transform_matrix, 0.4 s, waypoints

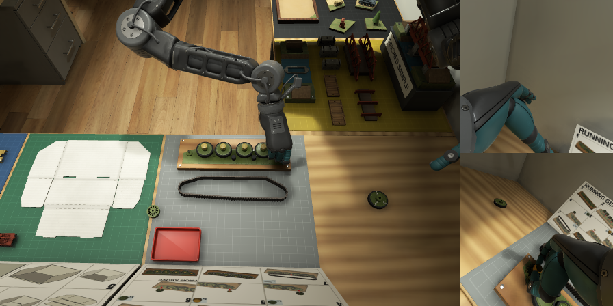R 497 -60 36, 0 -1 -100, 97 25 0, 7, tips 19 31 106, 18 63 108, 7 45 70, -11 42 62. L 750 164 371, 59 -51 -63, -73 -67 -15, 96, tips 15 12 123, 21 -106 124, 4 -106 125, -13 -107 122. Base. Camera 926 -165 748, -52 -3 -86, -2 100 -2
right matrix: -0.251 0.968 0.001 0.497 0.968 0.251 -0.007 -0.060 -0.007 -0.001 -1.000 0.036; gripper: 0.007; thumb: 0.019 0.031 0.106; index: 0.018 0.063 0.108; middle: 0.007 0.045 0.070; ring: -0.011 0.042 0.062
left matrix: 0.348 -0.730 0.588 0.750 -0.547 -0.667 -0.506 0.164 0.762 -0.146 -0.631 0.371; gripper: 0.096; thumb: 0.015 0.012 0.123; index: 0.021 -0.106 0.124; middle: 0.004 -0.106 0.125; ring: -0.013 -0.107 0.122
base: 0.000 0.000 0.000

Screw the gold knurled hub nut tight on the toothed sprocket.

right matrix: -0.251 0.968 0.000 0.498 0.968 0.251 -0.009 -0.060 -0.009 -0.002 -1.000 0.037; gripper: 0.005; thumb: 0.006 0.033 0.106; index: 0.029 0.060 0.108; middle: 0.007 0.045 0.069; ring: -0.011 0.042 0.061
left matrix: 0.347 -0.730 0.588 0.751 -0.547 -0.667 -0.506 0.165 0.762 -0.146 -0.631 0.371
